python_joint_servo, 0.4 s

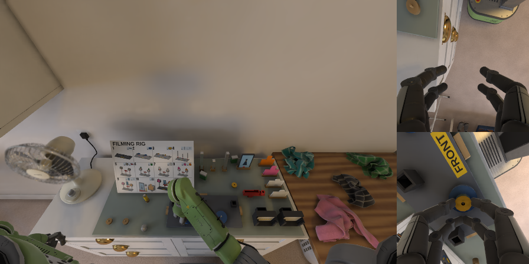R joints -43 -7 31 81 132 131 26, 360 66 51, 0 0 -100, -86 50 0, 21, tips 18 -18 146, 18 20 146, -18 5 145, -18 -4 145. L joints 72 -12 39 86 119 149 57, 196 550 103, 0 0 -100, -99 -16 0, 59, tips 18 38 146, 18 -37 147, -18 -37 147, -18 37 147. Torso joints 783. Base. Camera 115 2 833, 72 0 -70, 0 -100 0
right.servo_j([-0.755, -0.130, 0.536, 1.417, 2.308, 2.295, 0.447])
right.gripper.move(0.021)
right.move_thumb(0.018, -0.018, 0.146)
right.move_index(0.018, 0.020, 0.146)
right.move_middle(-0.018, 0.005, 0.145)
right.move_ring(-0.018, -0.004, 0.145)
left.servo_j([1.256, -0.203, 0.674, 1.497, 2.085, 2.593, 0.992])
left.gripper.move(0.059)
left.move_thumb(0.018, 0.038, 0.146)
left.move_index(0.018, -0.037, 0.147)
left.move_middle(-0.018, -0.037, 0.147)
left.move_ring(-0.018, 0.037, 0.147)
torso.move(0.783)
base.move(0.000, 0.000, 0.000)

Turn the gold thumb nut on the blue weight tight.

right.servo_j([-0.718, -0.089, 0.439, 1.496, 2.279, 2.335, 1.265])
right.gripper.move(0.006)
right.move_thumb(0.018, 0.013, 0.129)
right.move_index(0.018, -0.024, 0.119)
right.move_middle(-0.018, -0.033, 0.115)
right.move_ring(-0.018, 0.034, 0.115)
left.servo_j([1.257, -0.202, 0.673, 1.496, 2.086, 2.591, 0.993])
left.gripper.move(0.058)
left.move_middle(-0.018, -0.038, 0.147)
left.move_ring(-0.018, 0.038, 0.147)
